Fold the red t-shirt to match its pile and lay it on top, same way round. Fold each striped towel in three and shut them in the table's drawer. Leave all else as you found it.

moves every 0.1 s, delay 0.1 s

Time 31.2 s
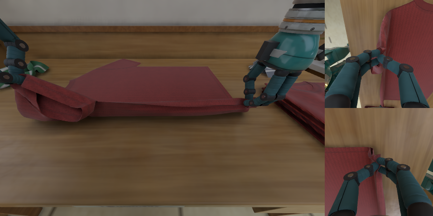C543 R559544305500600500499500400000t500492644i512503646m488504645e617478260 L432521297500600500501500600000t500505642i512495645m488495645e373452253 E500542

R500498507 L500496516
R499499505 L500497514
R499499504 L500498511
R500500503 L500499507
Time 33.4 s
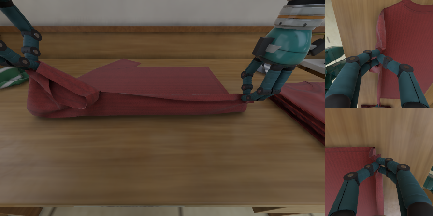C543 R559543309500600500499500400000t500492644i512503646m488504645e615478261 L433519306500600500501500600000t500505642i512495645m488495645e376452258 E500542

R499498506498500500500 L500500513e505498506
R500498507 L499500514
R500498508498500500500 L500500516
R499498508498500500500 L500501517
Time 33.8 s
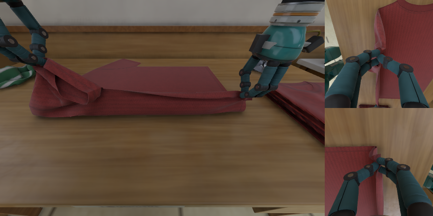C543 R559543312500600497499497400000t500492644i512503646m488504645e613478263 L432519311500600500501500600000t500505642i512495645m488495645e378452260 E500542

R499498509497500500500 L500501519500500499500
R500499509497500500500 L500501521
R500500509497500500500 L500501522
R500500510497500500500 L500501523
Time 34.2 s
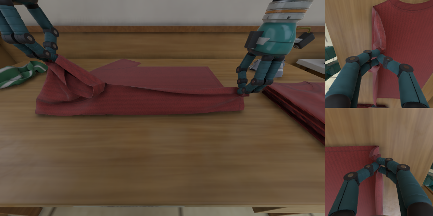C543 R559542315500600493499493400000t500492644i512503646m488504645e610478266 L432520320500600499501501600000t500505642i512495645m488495645e382454264 E500542

R500501511497500500500 L500503524
R500502510496500499500 L500506525
R500504510496500499500 L500509525
R500505510496500500500 L500512525
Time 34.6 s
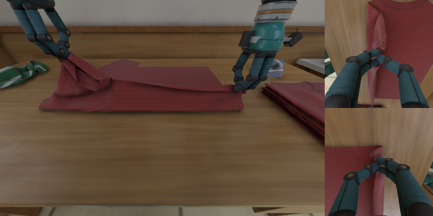C543 R559543319500599487499487401000t500492644i512503646m488504645e606478269 L433521330501600499501501600000t500505642i512495645m488495645e388456270 E500542

R500505509496500500500 L500514524
R500504509496500500500 L500515523
R499505509496500500500 L500517522501500500500
R499506508496500500500 L500518521
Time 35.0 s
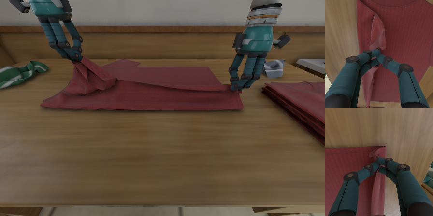C543 R559545323499598481499481402000t500492644i512503646m488504645e601479273 L433527341500600499501501600000t500505642i512495645m488495645e395461276 E500542

R500507508496500499500 L500519520
R500507508497500499500 L500519518
R500507507497500500500 L500519515
R500507506497500500500 L500520513
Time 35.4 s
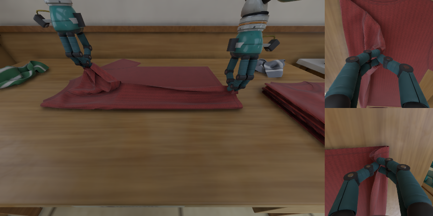C543 R559548326500597475499475403000t500492644i512503646m488504645e595481276 L433535349501600500501500600000t500505642i512495645m488495645e403466280 E500542

R500508506497500500500 L500520512
R500508505497500500500 L500520510
R500508505497500500500 L501518508
R500507504497500500500 L501517506
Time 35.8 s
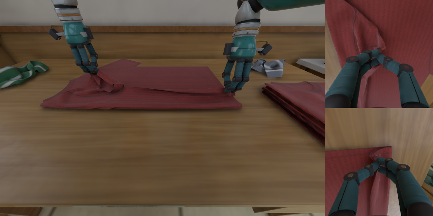C543 R559551328499595470499470405000t500492644i512503646m488504645e589482278 L433544354500600500501500600000t500505642i512495645m488495645e411472283 E500542

R500506504498500499500 L500516505
R500506503498500499500 L500515504
R500505503 L500512503
R500504503499500500500 L500510502
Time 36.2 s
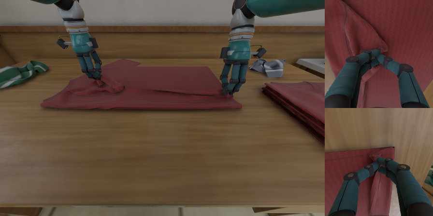C543 R559554330500594467499467406000t500492644i512503646m488504645e583484280 L433551356500600500501500600000t500505642i512495645m488495645e416476284 E500542

L500506501
hold
R500500500
hold
R500501500
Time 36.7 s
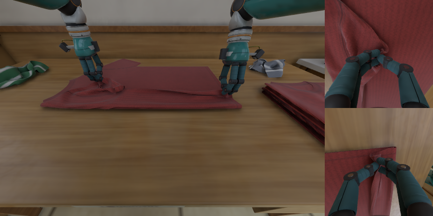C543 R559554330500594466499466406000t500492644i512503646m488504645e581484281 L433553356500600500501500600000t500505642i512495645m488495645e418478284 E500542

Rt500523487i500481490m500485492
R500500501t500514492i500490494m500493495 Lt500489494i500509495m500509495
Rt500498499i500507499m500507500 L500500501t500506501i500494500m500494500
R500500502t500486502i500518501m500517502 L500500502t500518503i500484501m500483501
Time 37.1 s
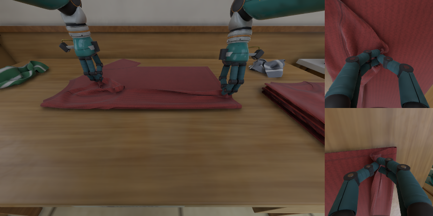C543 R559555331500594466499466406000t500492644i512504646m488505645e581484281 L433553356500600500501500600000t500505642i512494645m488495645e418478284 E500542

R500500503t500483502i500520501m500518502 L500500502t500520504i500482502m500482502
R500499503t500484502i500517501 L500499503t500516503m500485502
R500499503t500493500i500507500m500506500 L500499503t500507501i500493501m500494501
R500500503t500499500i500502500m500502500 L500500503t500501500i500498500
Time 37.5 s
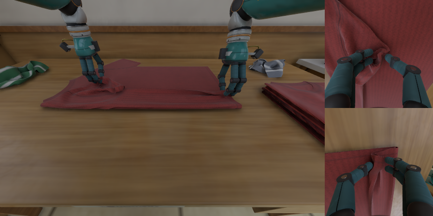C543 R559554332500594466499466406030t500475646i512523646m488522646e579484281 L433552357500600500501500600029t500524646i512478647m488478647e420478285 E500542

R499500503 L500500502
R500499503 L500500502
R500499503 L500500502
R500500503 L500500502
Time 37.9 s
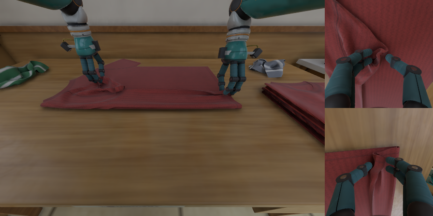C543 R559554333500594466499466406030t500476645i512523646m488523646e577484282 L433553358500600500501500600030t500524646i512477647m488477647e423478285 E500542

L500499502
hold
hold
hold
R500500500499500501500
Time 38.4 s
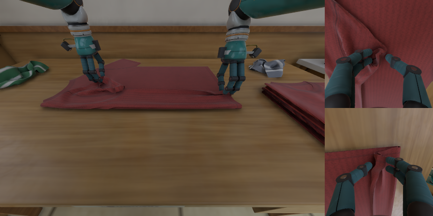C543 R559554333500594466499466406030t500476645i512523646m488523646e576484282 L433552359500600500501500600030t500524646i512477647m488477647e425479286 E500542

hold
R500499502501500500500 L500497500
R500496504502500500500 L500492500
R500493506503500500500 L500486500
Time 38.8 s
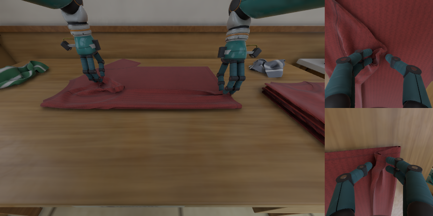C543 R559554334499594466499466406030t500476645i512523646m488523646e575483283 L433551359500600500501500600030t500524646i512477647m488477647e425478286 E500542

R500492507504500500500 L500483500
R500491507504500500500 L500484500
R500490506504500500500 L500486499
R500489505505500500500 L498488495
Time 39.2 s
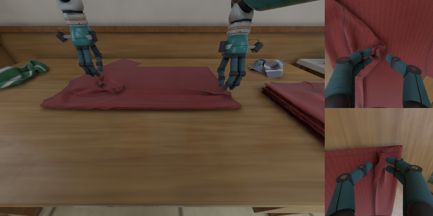C543 R559550337499596471499471404030t500476645i512523646m488523646e577481283 L433545359500600500501500600030t500524646i512477647m488477647e421475286 E500542

R500489503506500500500 L495489488
R498488499507500500500 L492490479
R496486494507500500500 L489491472
R493485490506500501500 L488493469
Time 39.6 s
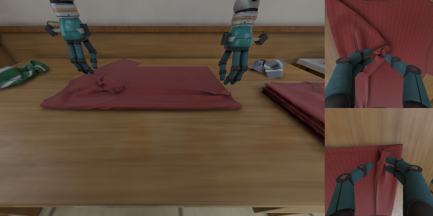C543 R559545338500598481499481402030t500476645i512523646m488523646e584479281 L430540352500600500501500600030t500524646i512477647m488477647e410470283 E500542

R491487486506500501500 L489496470499500500500
R490490484506500500500 L490500471
R490495483505500500500 L491501473
R491499484504500501500 L491503475
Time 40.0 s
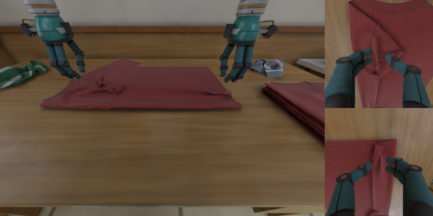C543 R555540333500600490499490400030t500476645i512523646m488523646e594477277 L426539339500600500501500600030t500524646i512477647m488477647e394467275 E500542

R493502485503500501500 L492504477
R494503485503500500500 L492505479
R495504486503500500500 L493506480
R495506487 L494507481e488496488
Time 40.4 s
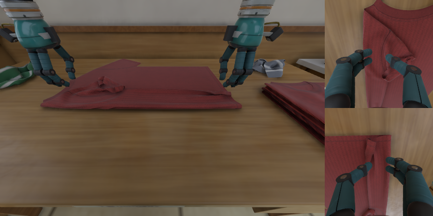C543 R551541326500600496499496400030t500476645i512523646m488523646e600477274 L422541330500600500501500600030t500524646i512477647m488477647e385465268 E500542

R496508487502500500500 L495508483e490496490
R497507489 L495507486
R497507490501500501500 L496507487
R498505494501500501500 L497504491
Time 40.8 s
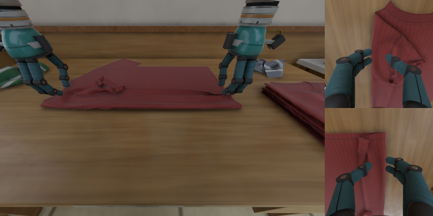C543 R550544321500600499499499400030t500476645i512523646m488523646e603479272 L420544323500600500501500600030t500524646i512477647m488477647e381464264 E500542

R499503497
hold
hold
hold
R500504500 L500505500
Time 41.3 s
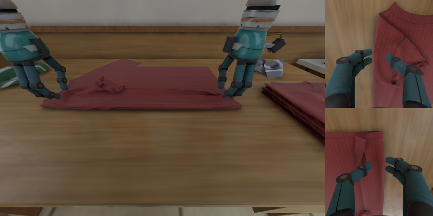C543 R549545320499600500499500400030t500476645i512523646m488523646e604479271 L419545321500600500501500600030t500524646i512477647m488477647e379464262 E500542

R500510499 L500510501
R500515499500500499500 L500515501
R500518499 L500518501
R500519498 L500519500
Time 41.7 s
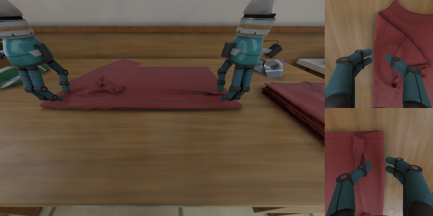C543 R549549320500600500499500400030t500476645i512523646m488523646e603481271 L419549322500600500501500600030t500524646i512477647m488477647e380466263 E500542

R500518499 L500518501501500500500
R500516499 L500516501
R500513499 L500512500
L500506500
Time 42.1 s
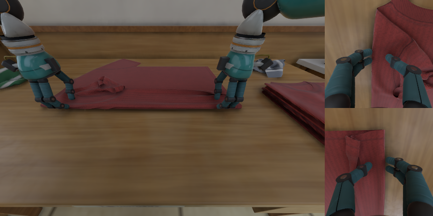C543 R549556319500600499499499400030t500476645i512523646m488523646e602485270 L419556322500600500501500600030t500524646i512477647m488477647e381471264 E500542

R500502500
hold
R500500500500501500500 Lt500501500
hold
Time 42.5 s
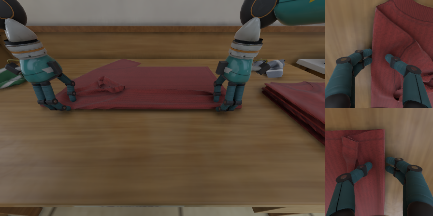C543 R549558319500600500499500400030t500476645i512523646m488523646e602486270 L419558322500600500501500600029t500523646i512477647m488477647e381471264 E500542

R500500500
hold
R500501500 L500501500t500501500
R500502500 L500502500
R500502500
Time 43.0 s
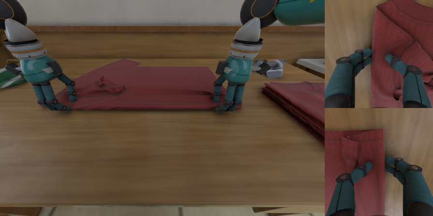C543 R549558319500600500499500400030t500476645i512523646m488523646e602486270 L419558322500600501501499600030t500524645i512477647m488477647e381471264 E500542

R500503500
hold
L500502500t500502501
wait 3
Rt500504500i500496500m500496500 Lt500496501i500505500m500505500
Lt500496500
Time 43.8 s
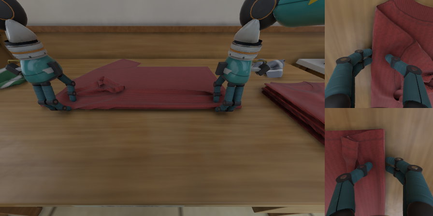C543 R549559319500600500499500400030t500476645i512523646m488523646e602486270 L419558322500600501501499600030t500524645i512477647m488477647e381472264 E500542

Rt500504500i500496500m500495500 Lt500495500i500505500m500506500
Rt500504500i500496500m500495500 Lt500495500i500505500m500506500
R500502499t500504500i500496500m500495500 Lt500495500i500505500m500506500
Rt500504500i500496500m500495500 Lt500495500i500505500m500506500
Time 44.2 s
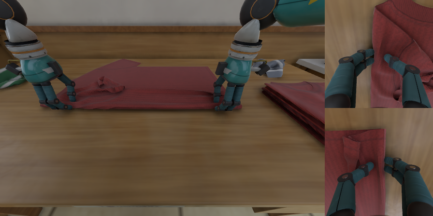C543 R549559319500600500499500400022t500480645i512519646m488518646e602486270 L419558322500600501501499600021t500520645i512482647m488482647e381471264 E500542

Rt500504500i500496500m500495500 Lt500495500i500505500m500506500
Rt500504500i500496500m500495500 L499502499t500495500i500505500m500506500
Rt500504500i500496500m500495500 Lt500494500i500505500m500506500
Rt500504500i500496500m500495500 Lt500500499i500506500m500507500
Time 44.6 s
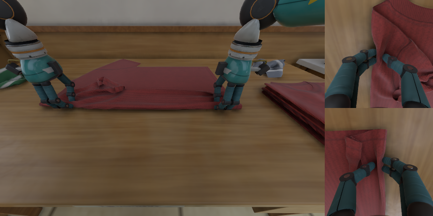C543 R549559319500600500499500400014t500483645i512515646m488513647e602486270 L419558322500600501501499600011t500516646i512488647m488488647e381471264 E500542

Rt500504500i500496500m500495500 Li500506500m500507499
Rt500505500i500495500m500494500 L500502499t500501499i500506499m500508498
Rt500499500i500495500m500494500 Li500507499m500508499
Rt500499500i500495500m500494499 Li500507499
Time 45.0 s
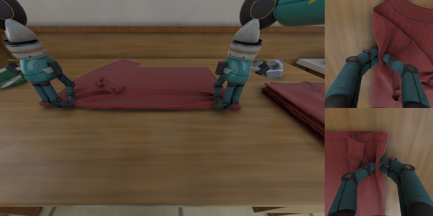C543 R549559320500600500499500400007t500486646i512511647m488509647e602486270 L419558322500600501501499600008t500517645i512493647m488493648e381471264 E500542

Ri500495500m500493499 Lt500499500
Ri500495500 L499502500t500490496i500508496m500509495
Ri500494500 Lt500479491i500515492m500517491
Ri500494499 Lt500471485i500521487m500522486
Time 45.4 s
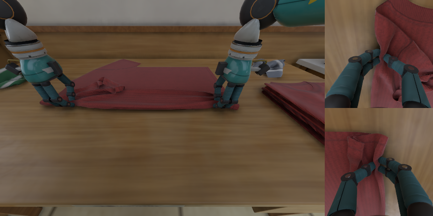C543 R549559319500600500499500400003t500485645i512506647m488504647e602486270 L419558322500600501501499600004t500518646i512497647m488497648e381471264 E500542

Rt500510496i500492496m500491496 Lt500472486i500520489
Rt500520491i500486492m500483491
Rt500527485i500481488m500478487 L500502500m500521488
hold
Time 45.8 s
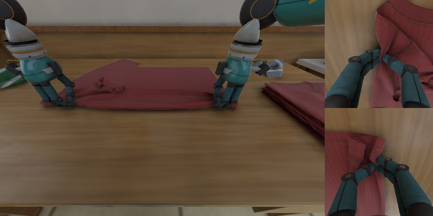C543 R549559319500600500499500400000t500487645i512502646m488501647e602486270 L419558322500600501501499600001t500516645i512497646m488498647e381471264 E500542

hold
Rt500524487
R500502500 L500503500
hold
R500503500
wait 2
R501499496 L499499497
R501496492 L499496492499500500500
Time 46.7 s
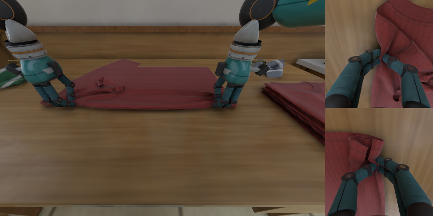C543 R549559319500600500499500400000t500488644i512501645m488501646e602486270 L419558322500600501501499600001t500516645i512497646m488498647e381472264 E500542

R501495488500499500500 L499496488
R500497484 L500497484
R501499481 L500499481
R500500481 L500500481
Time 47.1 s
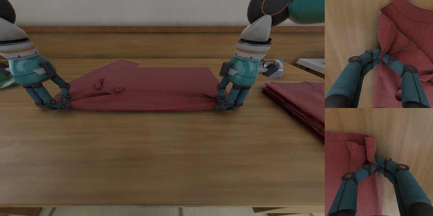C543 R549557313500600500500500400000t500488644i512501645m488501646e605485268 L419556316500600500501500600001t500516645i512497646m488498647e378470261 E500542

R501500483 L500500483499500499500
R500501486 L500500487
R500501492 L500500492
L500501497
